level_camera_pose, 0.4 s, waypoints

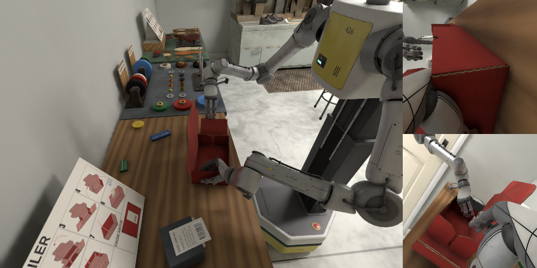R 45 593 846, -4 94 -35, -7 -35 -93, 104, tips 9 -11 133, 25 113 135, 7 113 136, -11 113 132. L -6 680 514, -82 57 9, -11 -1 -99, 6, tips 14 -24 133, 24 -45 132, 7 -47 133, -11 -52 131. Base. Camera 715, -2 65 76, 100 2 0
R511648462496594465493465407104t500500500i500500500m500500500r500500500 L499670378418557509489499401006t500500500i500500500m500500500r500500500 B500500500

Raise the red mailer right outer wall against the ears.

R511665461496587450493450414104i500499500 L498672379416554509489500401001t499492498i499504498m500501500
